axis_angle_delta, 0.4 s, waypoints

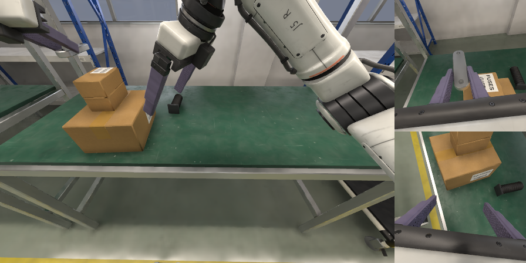R 466 86 199, 22 47 -86, 91 -42 0, 118. L 598 391 288, 85 10 -52, 11 -99 -1, 35. Camera 153 1 359, 75 1 -66, 1 -100 0

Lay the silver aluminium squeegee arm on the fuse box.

right position: 0.0 0.0 0.0
left position: -3.7 -5.4 -1.6; rotation: -0.06 0.17 -0.98 2.7; gripper: 0.0
